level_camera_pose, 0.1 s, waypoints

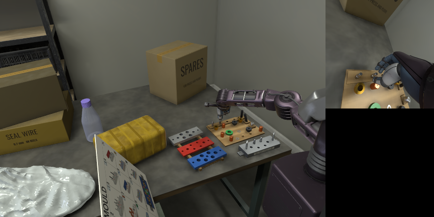R 253 689 1003, 0 100 0, 26 0 97, 17, tips 12 25 104, 20 54 105, 6 54 105, -8 34 55, -18 33 50. Base. Camera 741, -4 52 85, 100 7 0
R563672501500600500526500597017t500500500i500500500m500500500r500500500l500500500 B500500500

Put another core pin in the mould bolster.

R563677501500600500525500597017m500499500l501499500
